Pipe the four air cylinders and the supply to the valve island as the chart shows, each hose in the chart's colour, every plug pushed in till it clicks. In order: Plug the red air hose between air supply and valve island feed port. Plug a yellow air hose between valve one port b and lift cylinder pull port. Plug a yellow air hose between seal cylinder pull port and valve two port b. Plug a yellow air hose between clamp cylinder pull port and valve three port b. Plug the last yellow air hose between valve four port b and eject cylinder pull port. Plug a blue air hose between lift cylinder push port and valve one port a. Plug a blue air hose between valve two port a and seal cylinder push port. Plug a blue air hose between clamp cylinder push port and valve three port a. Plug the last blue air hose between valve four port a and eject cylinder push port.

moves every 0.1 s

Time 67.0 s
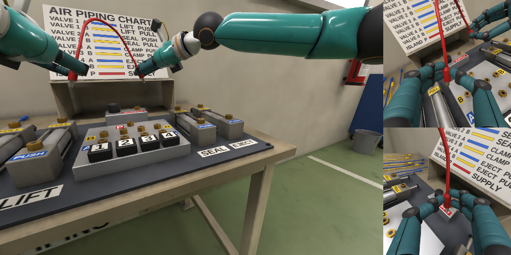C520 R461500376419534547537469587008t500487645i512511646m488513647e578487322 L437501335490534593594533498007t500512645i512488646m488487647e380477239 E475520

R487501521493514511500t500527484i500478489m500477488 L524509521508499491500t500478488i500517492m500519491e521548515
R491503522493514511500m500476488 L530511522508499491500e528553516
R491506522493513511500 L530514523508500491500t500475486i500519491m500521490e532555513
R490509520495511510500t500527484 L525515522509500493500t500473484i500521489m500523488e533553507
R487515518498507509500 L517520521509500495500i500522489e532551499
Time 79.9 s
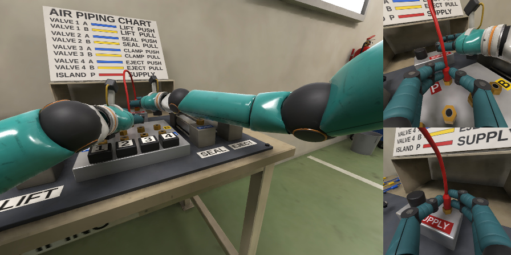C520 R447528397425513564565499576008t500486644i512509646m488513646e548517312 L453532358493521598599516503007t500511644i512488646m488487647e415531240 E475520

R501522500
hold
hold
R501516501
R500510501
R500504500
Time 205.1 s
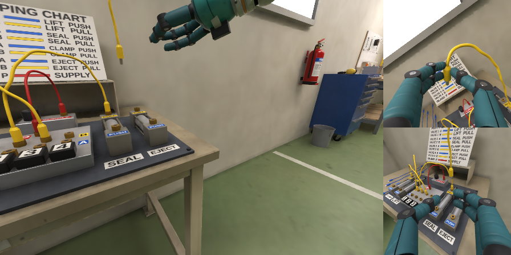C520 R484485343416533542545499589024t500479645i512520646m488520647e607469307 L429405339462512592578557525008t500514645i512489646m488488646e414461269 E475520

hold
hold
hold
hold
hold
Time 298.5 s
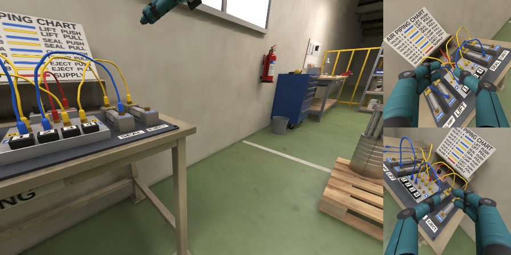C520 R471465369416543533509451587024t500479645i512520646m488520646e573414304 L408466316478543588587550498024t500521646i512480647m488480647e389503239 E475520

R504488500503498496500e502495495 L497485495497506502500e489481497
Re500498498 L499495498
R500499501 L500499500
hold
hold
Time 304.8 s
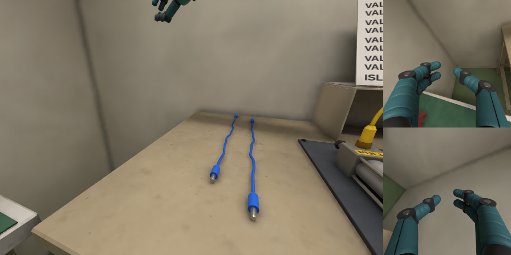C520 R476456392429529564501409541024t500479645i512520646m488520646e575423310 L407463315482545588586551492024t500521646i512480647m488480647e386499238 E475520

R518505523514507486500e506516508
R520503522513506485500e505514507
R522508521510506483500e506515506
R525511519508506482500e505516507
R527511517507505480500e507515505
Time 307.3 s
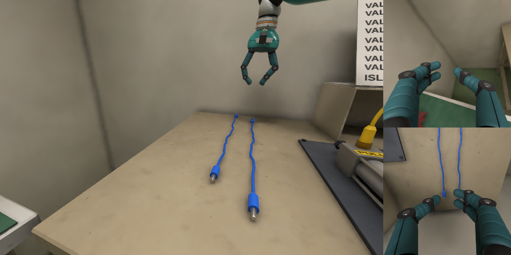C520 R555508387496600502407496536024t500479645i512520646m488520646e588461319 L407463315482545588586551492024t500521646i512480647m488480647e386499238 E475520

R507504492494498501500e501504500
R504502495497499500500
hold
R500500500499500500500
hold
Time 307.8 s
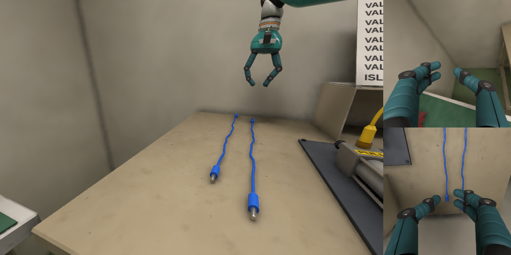C520 R556508385496600498406497535024t500479645i512520646m488520646e588461319 L407463315482545588586551492024t500521646i512480647m488480647e386499238 E475520

hold
R500501500 L507504499498500500500e496494498
R500502500 L516508498496500499500e493487498
R500504500 L527513497493500498500e492479501
R500505500 L538519496490500497500e494472506
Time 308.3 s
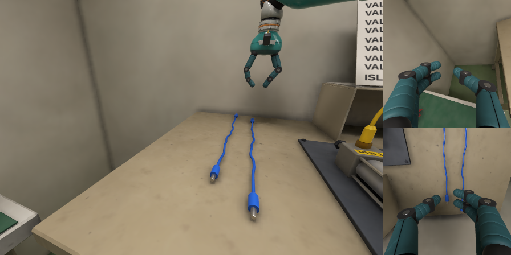C520 R556509385496600498406497535024t500479645i512520646m488520646e588462319 L416467313482552584587549488024t500521646i512480647m488480647e384494238 E475520

R500506500 L546523496489500497500e499468513
R500506500 L549525495487500497500e505468519
R500507500 L550526495487500497500e511469523
R500506500 L550525495487500497500e515469524
R500507499 L550527495486500496500e519471525
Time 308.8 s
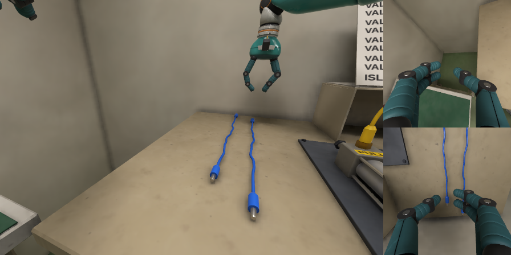C520 R556513385496600498406497535024t500479645i512520646m488520646e588463319 L440480311484568572589542480024t500521646i512480647m488480647e387477248 E475520

R500506500 L550526494486500496500e522470526
R500507500 L549526495487500496500e525472525
R500507500 L550525495487500496500e529472524
R500505500 L550525495487500496500e532471522
R500506500 L550526495487500496500e534476521
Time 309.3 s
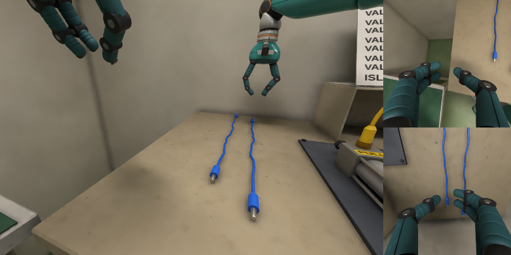C520 R556516385496600498406497535024t500479645i512520646m488520646e589465319 L469496307488585551591530472024t500521646i512480647m488480647e402461261 E475520

R500507500 L550526495487500496500e540492523
R500507500 L550526495487500497500e542506523
R500507500 L549527495487500497500e542512520
R500506500 L549526495487499496500
R500506500 L549526495487499496500
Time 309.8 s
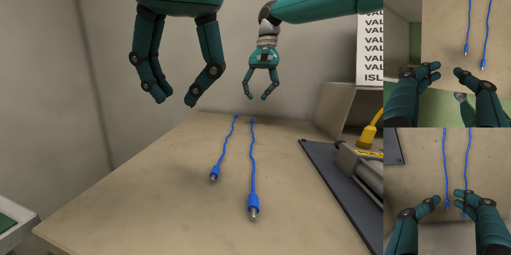C520 R556519385496600498406497535024t500479645i512520646m488520646e589466319 L493509304492595531593518468024t500521646i512480647m488480647e424463273 E475520

R500507500 L549526495488500497500
R500507500501500500500 L549526496488500497500
R500508500 L547527495488500497500
R501512501502500500500 L539530495489500497500
R501518502503500499500 L530532494489500498500
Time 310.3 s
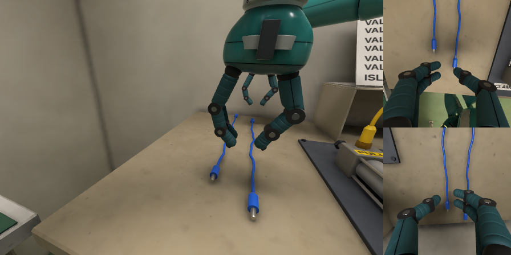C520 R556525386496600500406496535024t500479645i512520646m488520646e590468318 L519526300497600506594505465024t500521646i512480647m488480647e448473276 E475520

R501525504505500498500 L517533495491500500500
R501529505506500498500 L507532495492500501500
R501524504505500499500 L501525496495500501500
R501516502503500499500 L500516497497500501500
R500508501 L499508498
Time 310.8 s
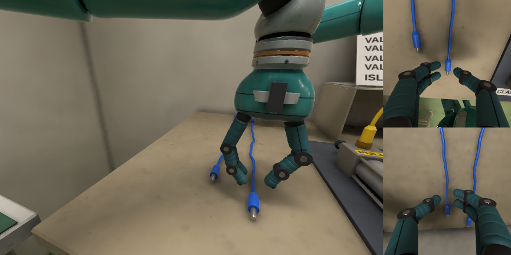C520 R557537388499600507406497534024t500479645i512520646m488520646e592473317 L523538298495600495594503465024t500521646i512480647m488480647e455481275 E475520

R500503500501500500500 L500503499
hold
hold
hold
hold
L500508500e500500500
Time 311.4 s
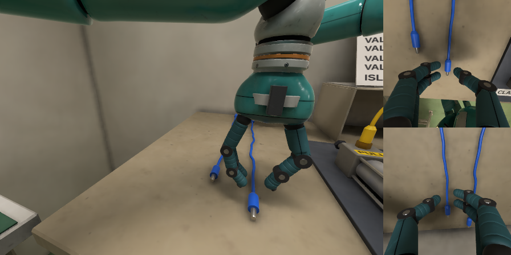C520 R557537388499600508406496534024t500479645i512520646m488520646e592473317 L523539298495600495594503465024t500521646i512480647m488480647e455482275 E475520

L500516499
L500518499
L501516500
L500512500
L500509500
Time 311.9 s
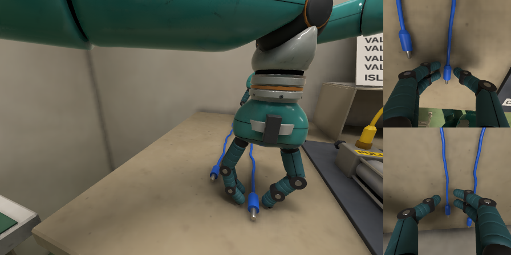C520 R557537388499600508406496534024t500479645i512520646m488520646e592473317 L523547297495600495594503465024t500521646i512480647m488480647e456485274 E475520

L500505500
hold
hold
R500500501 L500502500t500501500i500501500
L500501500
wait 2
Lt500496500i500506500m500505500
hold
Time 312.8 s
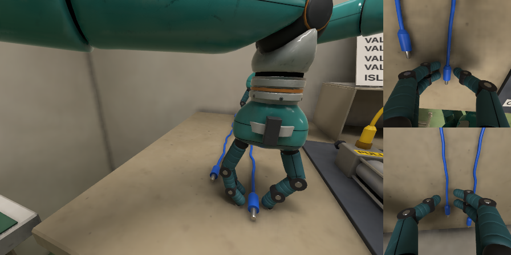C520 R557537388499600508406496534024t500479645i512520646m488520646e592473317 L523547297495600495594503465023t500520645i512481647m488481647e456486274 E475520

Lt500496500m500505500
Lt500496500i500505500m500505500
Lt500496500i500505500m500505500
Lt500496500i500505500m500506500
Lt500501500i500505500m500500499
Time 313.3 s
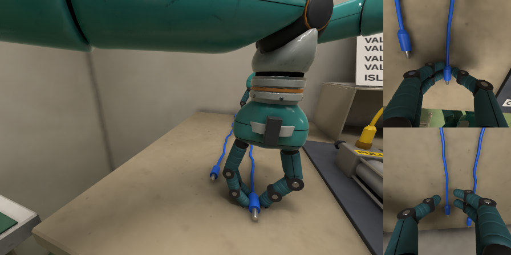C520 R557537388499600508406496534024t500479645i512520646m488520646e592473317 L523547297495600495594503465012t500516646i512488647m488487648e456486274 E475520

Lt500495498i500504498m500506498
Lt500483492i500512494m500514493
L500501500t500473485i500519490m500522490
Lt500471483i500522489m500524488
Lt500472484
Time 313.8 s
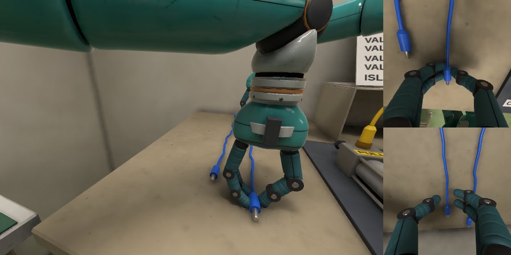C520 R557537388499600508406496534024t500479645i512520646m488520646e592473317 L523548297495600495594503465008t500514644i512490646m488488646e455486274 E475520

Lt500477489i500517492m500519491
Lt500481491i500515494m500517493
hold
L500497499t500480491
L499492496
L496491487
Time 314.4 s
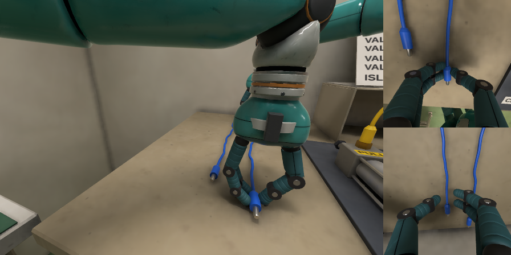C520 R557537388499600508406496534024t500479645i512520646m488520646e592473317 L522545296495600495594503465008t500514645i512489646m488488647e455485274 E475520

L491495475
L489499470
L490500473t500479489i500517492m500518491
L493500481t500480490i500516492m500518492
L497500492i500515493
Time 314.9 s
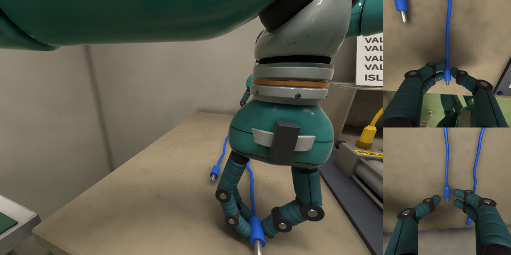C520 R557537388499600508406496534024t500479645i512520646m488520646e592473317 L518545284495600496594503465008t500514645i512489646m488488647e447487274 E475520

Lm500517493
hold
L500500500499500500500
hold
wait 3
L501500499
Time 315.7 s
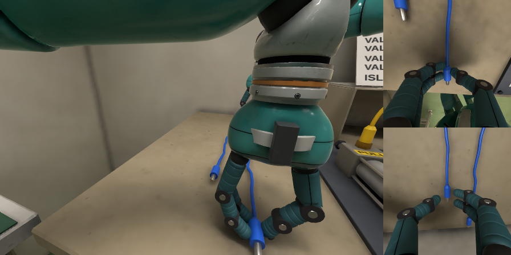C520 R557537388499600508406496534024t500479645i512520646m488520646e592473317 L518545284495600494594503465008t500514645i512489646m488488647e447487274 E475520

hold
hold
hold
R499508500500501500500
R498516499500503500500
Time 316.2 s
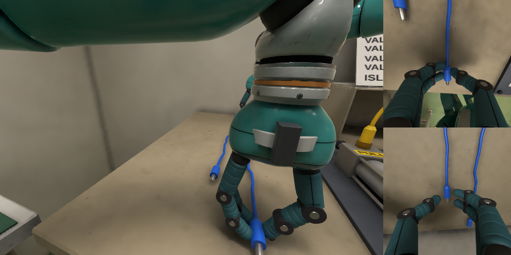C520 R557539388499600508407497535024t500479645i512520646m488520646e592473317 L518545283495600494594503465008t500514645i512489646m488488647e447487274 E475520

R498519499
R498516500500501500500
R499513500
R499510500
R500505500
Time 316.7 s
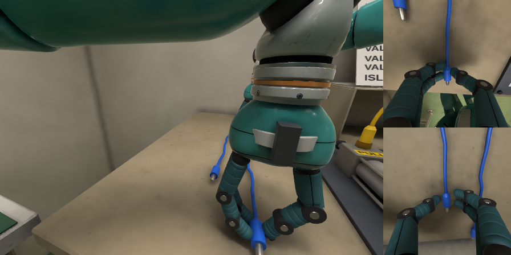C520 R556546388500600508407497537024t500479645i512520646m488520646e591477318 L518545283495600494594503465008t500514645i512489646m488488647e447487274 E475520

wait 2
Rt500504500i500495500m500495500
hold
R500502500m500495500
Rt500504500i500495500m500495500
Ri500495500m500495500
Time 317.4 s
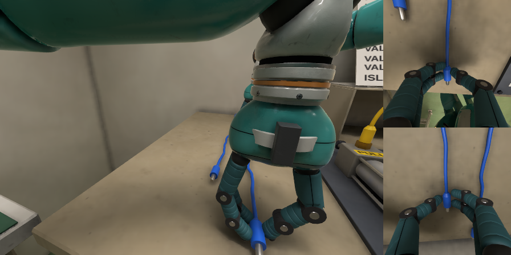C520 R556546388500600508407497537016t500482645i512515646m488515647e591477318 L518545283495600494594503465008t500514645i512489646m488488647e447488274 E475520

Rt500504500m500495500
Rt500499500i500495500m500500499
Rt500504499i500497499m500496499
Rt500516493i500488495m500487494
Rt500526487i500481491m500479491
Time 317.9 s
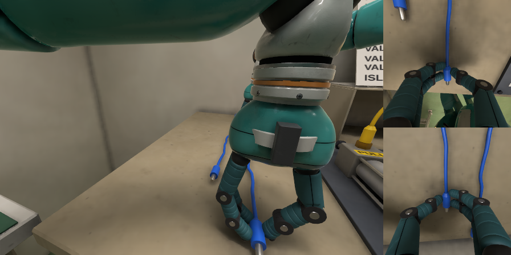C520 R556546388500600508407497537010t500484645i512511646m488512646e591477318 L518545283495600494594503465008t500514645i512489646m488488647e447488274 E475520

Rt500529484i500479489m500477489
Ri500478489m500477489
Rt500527485
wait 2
R501498500499500500500 L500499501502500500500
R501494499497500501500 L500496500503500499500
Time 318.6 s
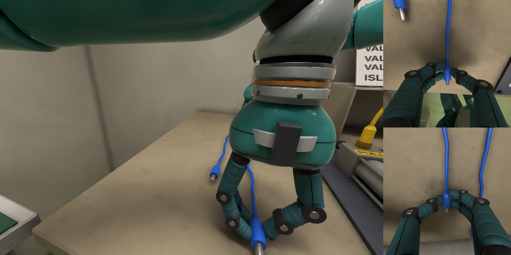C520 R556546388499600508407497537008t500486644i512510646m488512646e590477318 L518545283495600495594503465008t500514645i512489646m488488647e447487274 E475520

R499484498495501504500t500525487i500480490m500479490 L497490500506500499500
R497475497494502506500t500519491i500485493m500484493 L493483499509501500500e491485503
R496467495494503508500 L487472498511501502500e488477504
R495462492494504511500 L483463497512502503500e488472504
R493457491494505513500 L479457498512502505500t500479489i500516492m500518491
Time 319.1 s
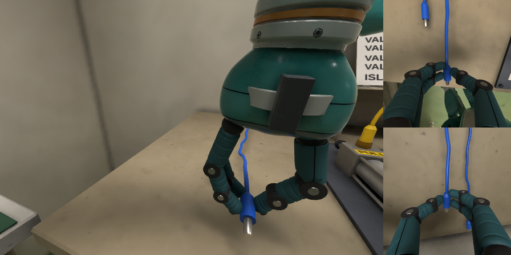C520 R555534386489599499409490541008t500486644i512511646m488512646e591473318 L514535283494599510593509465008t500514645i512489646m488488647e442478276 E475520

R492455490495505513500e509483495 L477454498513502506500t500476487i500519491m500521490e488457501
R491454491495505513500e508482495 L476453498513502506500t500474486i500521490m500523489e487445498
R491455492495506513500 L476454499512502505500t500472484i500522489m500524488e485439494
R490457495495507512500 L476456504511502504500e482447490
R489456498495507511500 L476455510511502503500e479460488
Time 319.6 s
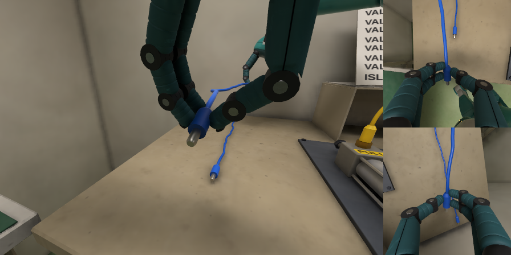C520 R549508381463593492420472553008t500486644i512511646m488512646e595465316 L500508284486592536590527465008t500513644i512489646m488488646e434451274 E475520

R487455502495507510500 L475455515511502501500t500475486i500520490m500522489e475457482
R486459504495507509500t500521490i500484492m500483492 L475458517510501500500t500480491i500515493m500517493e474462480
R486457505495507509500t500519491i500485493m500484493 L476456519510501500500t500481491
R486457505495507509500 L476456519510502500500
R486457505495507509500 L475457519510502500500
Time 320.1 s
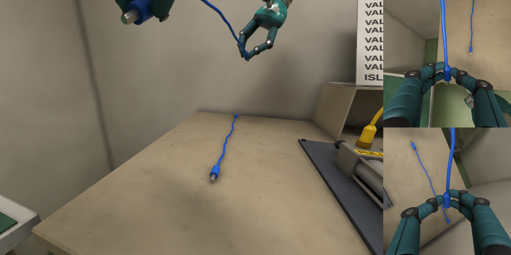C520 R541484382446583490433464565008t500486644i512511646m488512646e588458318 L487484293487584553589534468008t500514645i512489646m488488647e419434264 E475520

R486458505495507509500 L475458519511501500500
R487461504496507509500 L477461518510501500500
R489465504496506508500 L480464516509501501500
R492474503497505505500 L485473512507501501500
R494483502498503503500 L490483508504501500500
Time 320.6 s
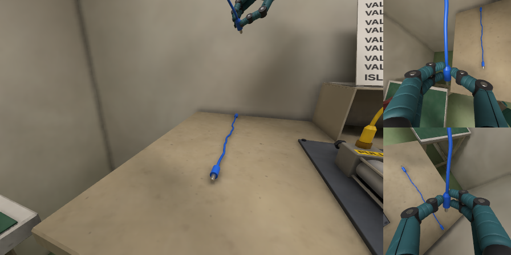C520 R535464384433574491447461575008t500486644i512511646m488512646e578450321 L476464302488574567588539472008t500514645i512489646m488488647e408429255 E475520

R498492502 L495492504502500500500
L499498501501500500500
hold
hold
hold
hold
